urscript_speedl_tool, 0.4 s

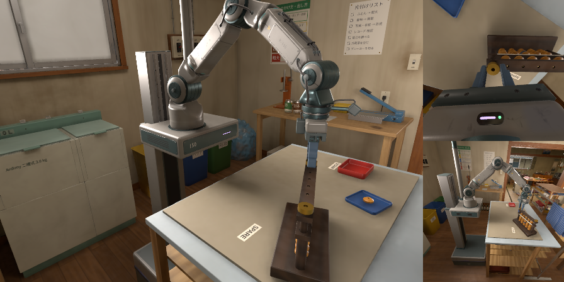R 262 290 640, 0 100 -1, -29 -1 -96, 31. Base. Camera 489, -1 33 94, 100 4 0

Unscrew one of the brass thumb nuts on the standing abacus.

speedl(in_tool([0.000, 0.000, -0.001, 0.02, 0.00, -2.00]), a=5)
rq_move(230)
set_base([0.000, 0.000, 0.000])
